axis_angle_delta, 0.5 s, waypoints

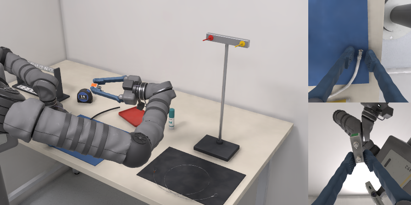R 450 -58 285, -53 85 0, -69 -44 -58, 16. L 339 118 14, 0 0 -100, -100 0 0, 25. Camera -255 -1172 886, 59 67 -46, 74 -67 -1

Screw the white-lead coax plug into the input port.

right position: 0.0 0.0 0.0; gripper: 0.0
left position: 0.0 0.0 -0.3; rotation: -0.54 -0.84 -0.03 0.1; gripper: 1.1
